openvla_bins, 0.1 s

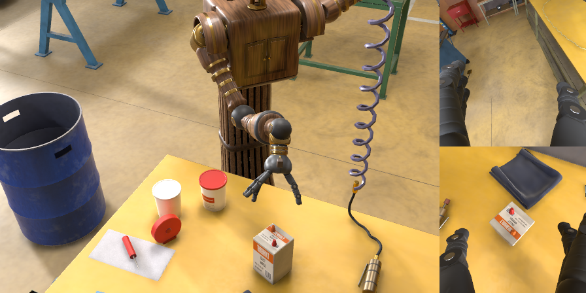R 188 174 1668, -6 100 -7, -100 -7 -2, 126, tips 0 -76 145, 23 99 132, 0 74 146, -23 102 129. L 877 -536 1847, 80 60 0, -56 75 -36, 126, tips 0 76 145, 23 -74 147, 0 -74 147, -23 -74 147. Camera 1493, -4 -78 -63

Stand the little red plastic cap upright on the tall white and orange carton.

128 128 128 128 128 128 255 128 128 128 128 127 129 128 128 128 128 128 128 128 127 129 128 128 128 255 128 128 128 128 128 128 128 128 128 128 128 128
